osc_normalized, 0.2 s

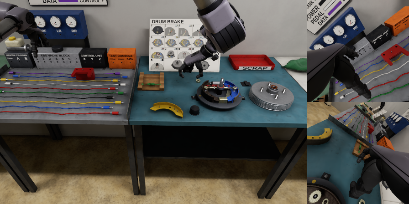R 302 -396 83, 0 1 -100, 18 98 1, 37, tips 15 11 115, 24 82 116, 5 43 74, -11 40 66, -27 38 59. L 335 328 220, 0 0 -100, -100 0 0, 96, tips 15 12 123, 26 -105 124, 5 -106 125, -16 -106 122, -40 -102 103. Base. Camera -588 -223 635, 78 1 -63, 1 -100 -1

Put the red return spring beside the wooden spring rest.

[-0.050, -0.289, 0.039, 0.001, 0.001, 0.014, 0.23, 0.000, 0.000, 0.000, 0.000, 0.000, 0.000, 0.000, 0.000, 0.000, 0.000, 0.000, 0.000, 0.000, 0.000, 0.000, 0.000, 0.000, 0.000, 0.000, 0.000, 0.000, -1.00, 0.000, 0.000, 0.000, 0.000, 0.000, 0.000, 0.000, 0.000, 0.000, 0.000, 0.000, 0.000, 0.000, 0.000, 0.000, 0.000, 0.000, 0.000]
